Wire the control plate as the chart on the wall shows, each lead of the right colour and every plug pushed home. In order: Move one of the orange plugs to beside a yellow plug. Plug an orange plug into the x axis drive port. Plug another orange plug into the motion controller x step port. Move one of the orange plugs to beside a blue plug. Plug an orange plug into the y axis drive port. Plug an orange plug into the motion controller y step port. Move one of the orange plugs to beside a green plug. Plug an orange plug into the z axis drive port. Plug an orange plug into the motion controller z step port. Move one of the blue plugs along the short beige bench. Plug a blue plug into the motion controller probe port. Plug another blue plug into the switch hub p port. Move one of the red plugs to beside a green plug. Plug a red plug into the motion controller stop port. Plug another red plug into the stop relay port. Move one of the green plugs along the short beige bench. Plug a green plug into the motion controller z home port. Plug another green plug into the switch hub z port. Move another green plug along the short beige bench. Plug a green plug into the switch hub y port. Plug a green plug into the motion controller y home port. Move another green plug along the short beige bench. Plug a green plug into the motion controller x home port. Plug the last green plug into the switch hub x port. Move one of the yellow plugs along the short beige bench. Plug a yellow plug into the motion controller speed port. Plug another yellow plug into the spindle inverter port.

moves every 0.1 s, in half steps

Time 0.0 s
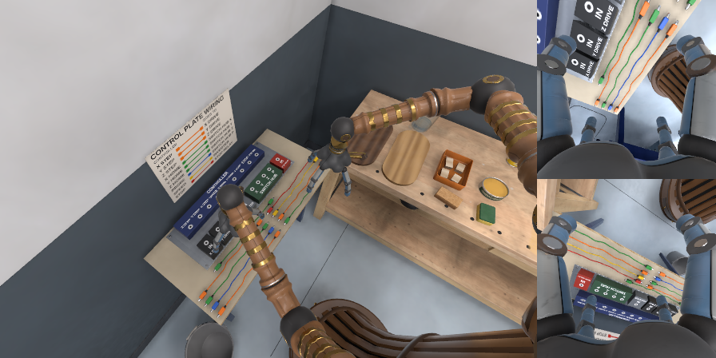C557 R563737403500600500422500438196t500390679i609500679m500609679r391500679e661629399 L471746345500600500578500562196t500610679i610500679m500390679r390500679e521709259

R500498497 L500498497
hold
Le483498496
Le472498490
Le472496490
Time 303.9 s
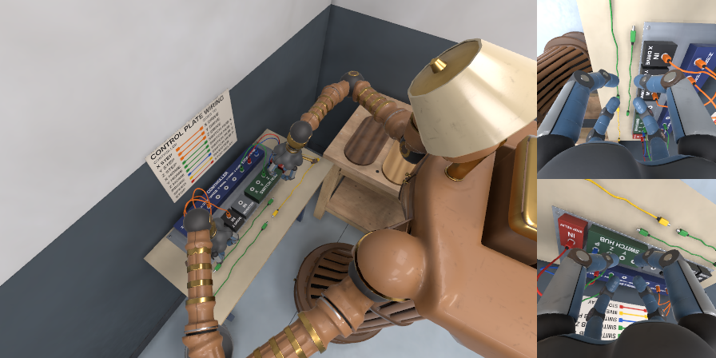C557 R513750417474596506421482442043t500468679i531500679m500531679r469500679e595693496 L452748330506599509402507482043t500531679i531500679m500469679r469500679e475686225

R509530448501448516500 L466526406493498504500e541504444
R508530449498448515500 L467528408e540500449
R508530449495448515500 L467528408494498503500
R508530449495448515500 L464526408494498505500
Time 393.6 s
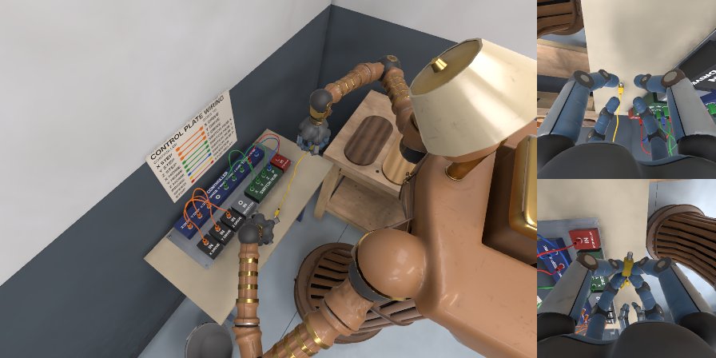C557 R547735438500600501511501401013t500482675i516506675m504514675r485498675e627678503 L495784366518587547412535468043t500531679i531500679m500469679r469500679e491732229

R455438427e394452491 Le496496501
R455444424497498500500e397458486
R457448423499496501500
R457452423499496501500
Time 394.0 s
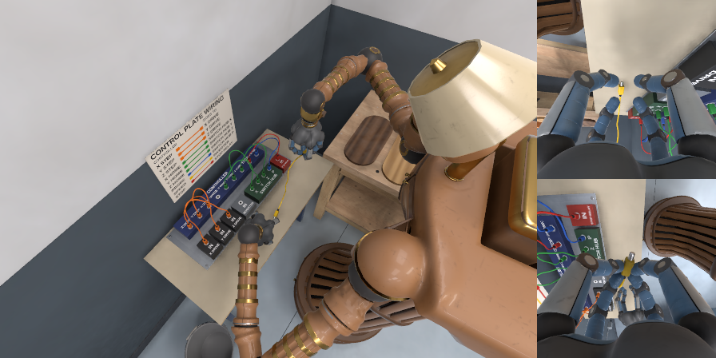C557 R537722422500600501513501401012t500482675i515507674m503514675r485495674e604667500 L495784366518587547412535468043t500531679i531500679m500469679r469500679e490732229

R455454424
R460460433499498499500e412468466
R468468445500496500500t500522485i468493476m497469476r532505476e432470470
R478478458t500519488i472493480m497472480r528505480e453482478
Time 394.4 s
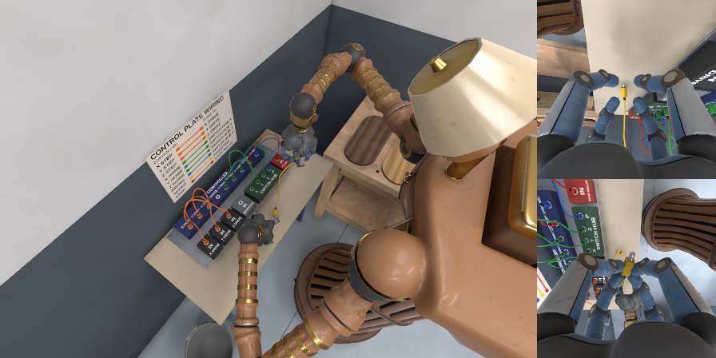C557 R528714409501600501515501401012t500482675i515507674m503514675r485495674e584659492 L495784366518587547412536468043t500531679i531500679m500469679r469500679e491731229

R487484474t500516490i476493484m497477484r524505484e471494486
R495490488e487500495
Re499500499
R503498500
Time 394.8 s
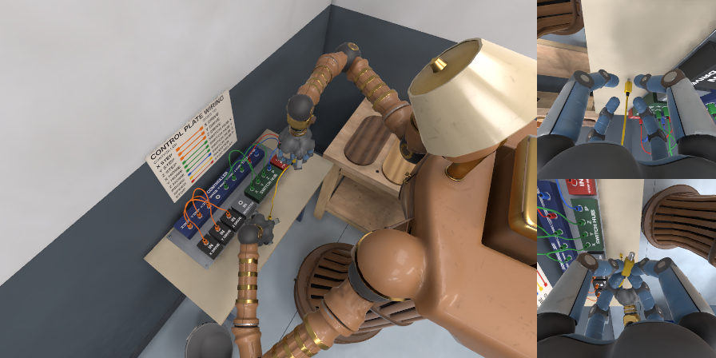C557 R525711404500600501516501401013t500482676i515507675m502514675r484495675e580657490 L495784365518587547412535468043t500531679i531500679m500469679r469500679e491731229

hold
hold
hold
hold
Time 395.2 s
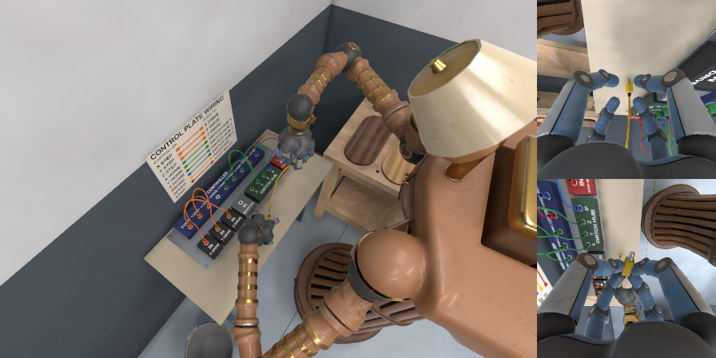C557 R525711403500600501516501401013t500482676i515507675m502514675r484495675e580657490 L495784365518587547412535468043t500531679i531500679m500469679r469500679e491731229

R506500500
R507500502
hold
hold
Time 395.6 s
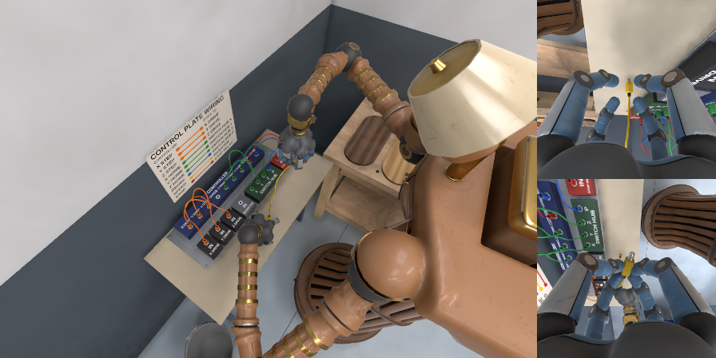C557 R526711404500600501516501401013t500482676i515507675m502514675r484495675e581657490 L495784365518587547412535468043t500531679i531500679m500469679r469500679e491731229

hold
L506510516
L511522533499500501500
L512528546
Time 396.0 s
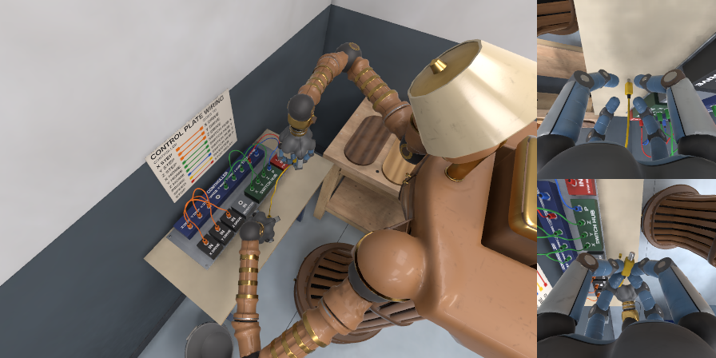C557 R526711404500600501516501401013t500482676i515507675m502514675r484495675e580657490 L496787369518587546412535468043t500531679i531500679m500469679r469500679e489733233

L515530552499498501500
L516528547
L517524542
L513518529
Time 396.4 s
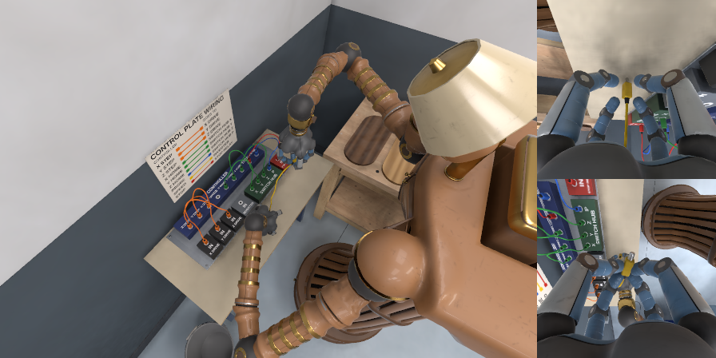C557 R526711404500600501516501401013t500482676i515507675m502514675r484495675e580657490 L499794380517587546412535467043t500531679i531500679m500469679r469500679e487739244

L509510519
L505504509
hold
hold
hold
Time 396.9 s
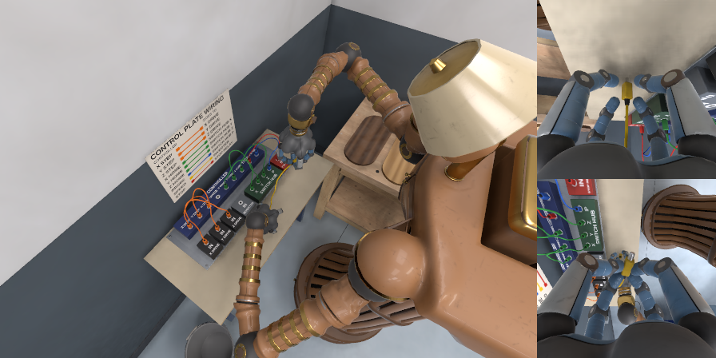C557 R526711404500600501516501401013t500482676i515507675m502514675r484495675e580657490 L500795382517587546412534467043t500531679i531500679m500469679r469500679e487740246

hold
hold
L503498500
hold
L503498500
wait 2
Lt500495500i494500500m500505500r505500500
hold
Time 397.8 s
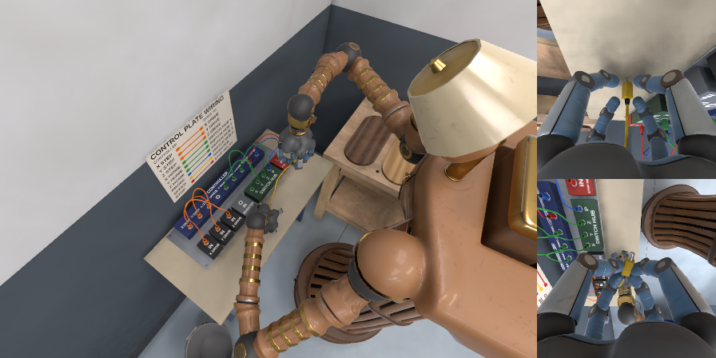C557 R526711404500600501516501401013t500482676i515507675m502514675r484495675e580657490 L500795382517587546412534467042t500530679i530500679m500469679r470500679e487740246

Lt500495500i494500500m500505500r505500500
Lt500495500i494500499m500505500r505500500
Lt500495500i494500499m500505500r505500500
Lt500495500i494500500m500505500r506500500
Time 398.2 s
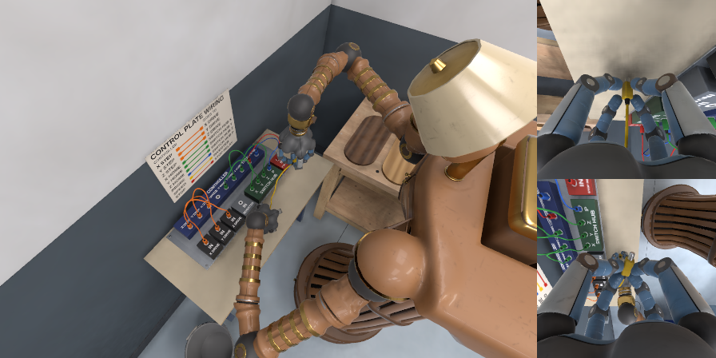C557 R526711404500600501516501401013t500482676i515507675m502514675r484495675e580657490 L500795382517587546412534467029t500523679i523500679m500476679r476500679e487740246

Lt500495500i495500500m500505500r506500500
Lt500495500i495500500m500505500r506500500
Lt500495500i494500500m500506500r506500500
Lt500495500i494500500m500506500r506500500
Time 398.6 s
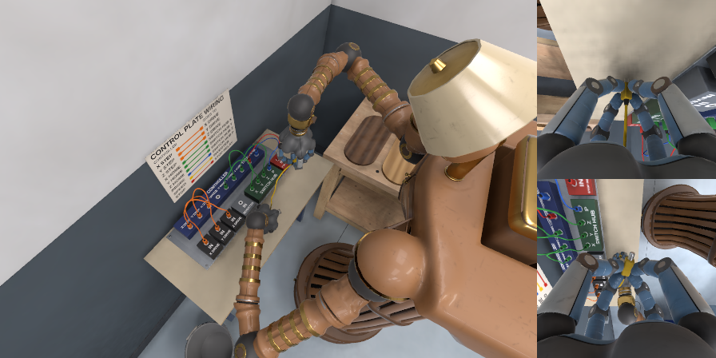C557 R526711404500600501516501401013t500482676i515507675m502514675r484495675e580657490 L500795382517587546412534467017t500517679i517500680m500481680r482500680e487740246

Lt500499500i498500499m500502499r503500499
Lt500488492i482500488m500519488r520500487
Lt500477484i466500475m500534475r535500474
Lt500469477i457500463m499542465r543500463
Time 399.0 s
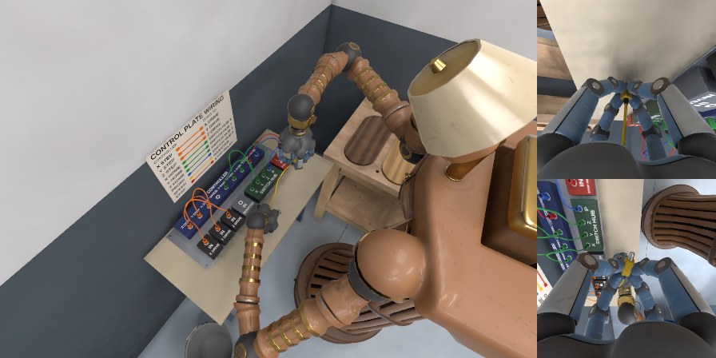C557 R526711404500600501516501401013t500482676i515507675m502514675r484495675e580657490 L500795382517587546412534467011t500515678i515500679m502485677r486500678e487740246

Lt500471479m498540468r541500466
hold
Li458499465m497539469r540501468
R503508500497500503500 L501492499
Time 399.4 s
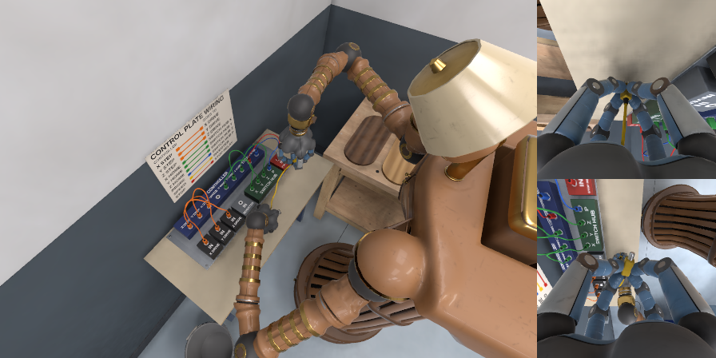C557 R526712404500600501516501401013t500482676i515507675m502514675r484495675e580657490 L500795382517587546412535467010t500514677i515500678m502485677r486500677e487740246

R503524503493500504500 L500482497
R502550509488500508500 L499464496
R502580514484500512500e558588534 L497444494500502500500
R502598517481500515500t500518489i474493482m498475482r526505482e572610531 L497430494500506500500
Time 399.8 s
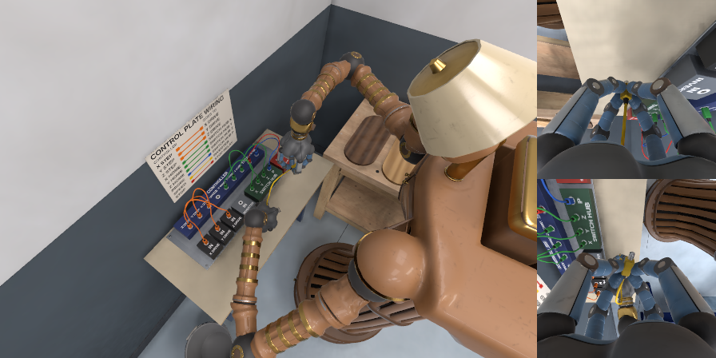C557 R525726406493599490516492402013t500482676i515507675m502514675r484495675e588670495 L499785381517587546412534468010t500514677i515500678m502485677r486500677e485737245

R501602516479500516500t500521487i471493479m498471479r530505479e584622526 L499422496500510500500
R500602511479500516500t500524484i467493475m498468475r533505475e584618515 L500418500500512500500
R497604508479500516500t500525483i465493473m497466473r535505473e585614504 L501416504500512500500
R493604507481500515500 L507416507500512500500
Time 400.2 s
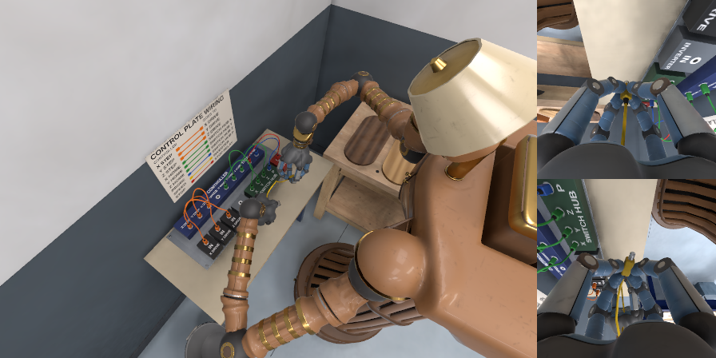C557 R524749408483595475518478404012t500482676i515507674m502513674r485495675e606695498 L499767381521587544409534475010t500514677i515500678m502485677r486500677e477727248

R491604505482500513500 L509418510501512499500t501472479i457499464m496539470r540502468
R490604501484500512500 L511418515500512497500
R486604497487502512500 L511418515499510499500
R483602494488502511500e545576472 L513420518501510499500e467452538
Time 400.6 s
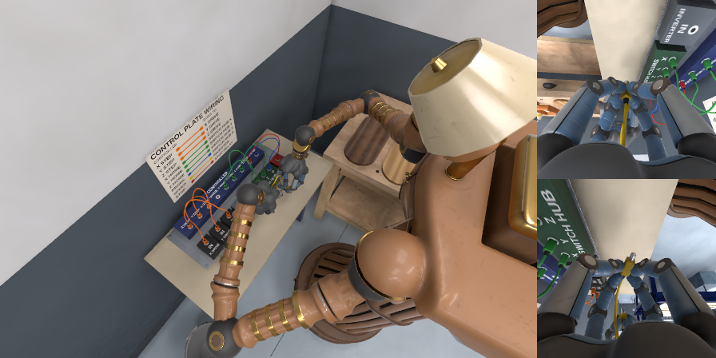C557 R520772407475590463520468408012t500482676i514507674m501513674r484494675e621718493 L501749384525587542408534483010t500514677i515500678m502485677r486500677e470717255

R482600492490500509500 L515420519501510499500e469452540
R483590491493500507500 L513422520501510499500e471452543
R488578490496502504500 L513428520501510499500
R493560490 L512440516501508499500
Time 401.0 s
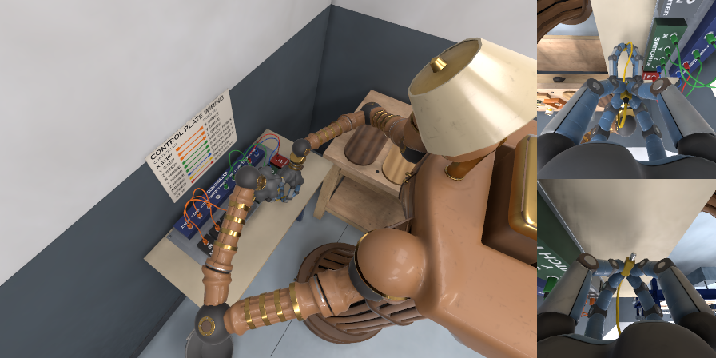C557 R516789405472586458522463410012t500482676i514507674m501513674r484494675e626730488 L504734388528587541407535489010t500514677i515500678m502485677r486500677e463706263

R499536493 L511458509
R500516497501500501500 L506478503500502500500
R501506499t500523485i469493477m499469476r533506476 L503490500
Rt500518489i475493483m499476483r526506483 L501498499501502499500t501472479i457499463m495538470
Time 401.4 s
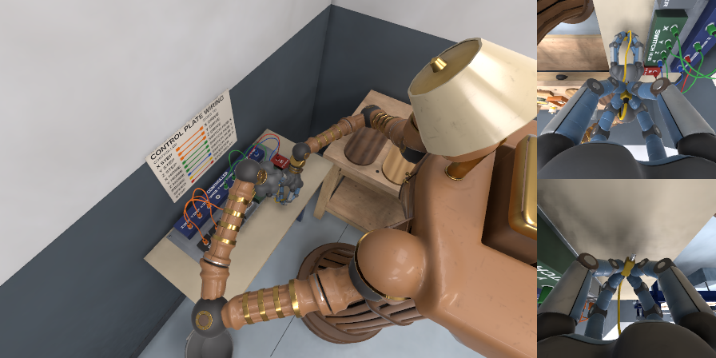C557 R516795404471586458522464409012t500482676i514507674m501513674r484494675e627733486 L505728390529587540407535491010t500514677i515500678m502485677r486500677e461702267

Rt500517490i477493485m499477484r524506484 L501500499
hold
Rr525506484
hold
R499498499
Lt501472479r540503468
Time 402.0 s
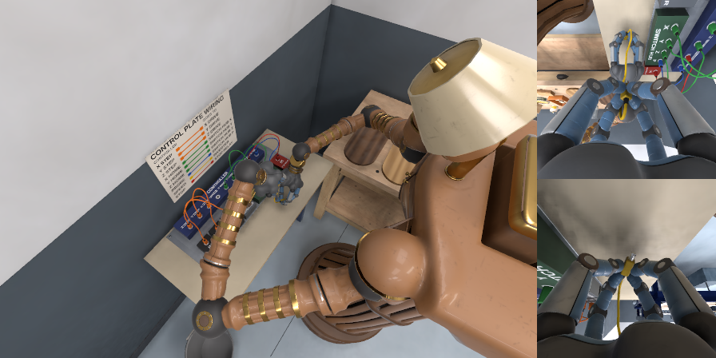C557 R516794404471586459522464409012t500482676i514507674m501513674r484494675e627733486 L505728390529587540407535492010t500514677i515500678m501485677r486500677e461703267

Lt501472479
Lt501472479
Lt501472479m495538471
Rm499477485r525504484 Lt501472479
Rt500511493i485493491m499486491r516504490 Lt501472479
Rt500498499i503493500m499504500r499504499 Lt501472479
Rt500489502i515493504m499516504r486504503 Lt501472479
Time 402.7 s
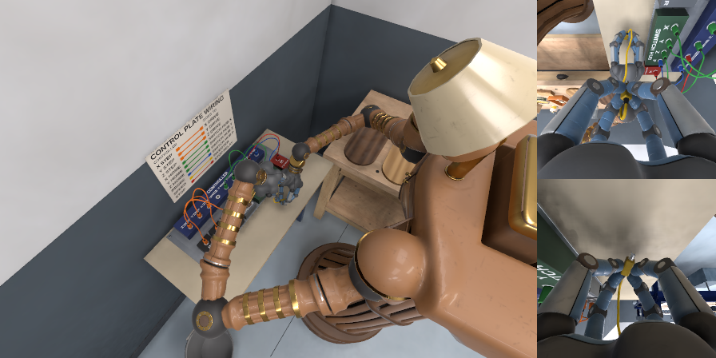C557 R516794404471586459522464409013t500481676i515507675m501513675r484494675e626733486 L505728390529587540407535492010t500514677i515500678m501485677r486500677e461703267

Rt500487502i517496504m498519504r484504504 Lt502472479
Rt500489502i516495503m499516504r484505504 Lt502472479
Rt500496501i507498502m500507502r493503502 Lt502472479
Ri501498501r499502501 Lt502472479
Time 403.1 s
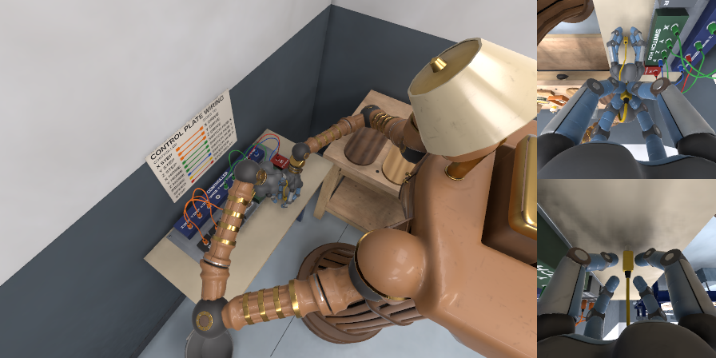C557 R516794404471586459522464409045t500467679i532501679m500531679r468499679e626733486 L505728390529587540407535492010t500514677i515500678m501485677r486500677e461703267

Rt500502500i498500500m500499500r501500500 Lt502472479i457500462
Rt500501500 Lt502472479m495537471
Lt502472479
Lt502472479
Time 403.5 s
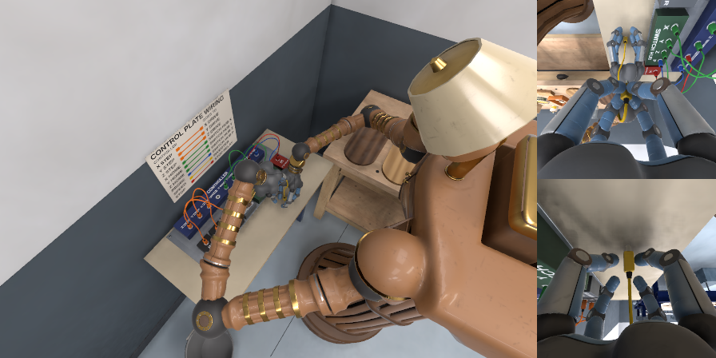C557 R516794404471586459522464409043t500469679i531500679m500531679r468500679e626733486 L505728390529587540407535492010t500514677i514500678m501485677r486500677e461703267

Lt502472479
Lt502472479
Lt502472479
Lt502472479
